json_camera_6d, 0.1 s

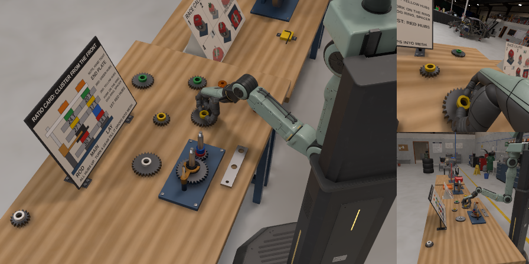R 20 -60 2004, -28 74 61, -48 -66 59, 16, tips 23 30 128, 23 78 130, 8 53 89, -13 48 80. Base. Camera 1464, 0 -67 -75
{"arm": {"position": [0.020, -0.060, 2.004], "rotation": [-0.835, 0.129, -0.535, -0.476, -0.656, 0.585], "gripper": 0.016, "thumb": [0.023, 0.030, 0.128], "index": [0.023, 0.078, 0.130], "middle": [0.008, 0.053, 0.089], "ring": [-0.013, 0.048, 0.080]}, "base": [0.000, 0.000, 0.000]}

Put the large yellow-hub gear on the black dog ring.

{"arm": {"position": [0.020, -0.056, 2.008], "rotation": [-0.836, 0.131, -0.533, -0.476, -0.656, 0.585], "gripper": 0.000, "thumb": [0.024, 0.049, 0.121], "index": [0.026, 0.060, 0.121], "middle": [0.008, 0.053, 0.085], "ring": [-0.013, 0.048, 0.076]}, "base": [0.000, 0.000, 0.000]}
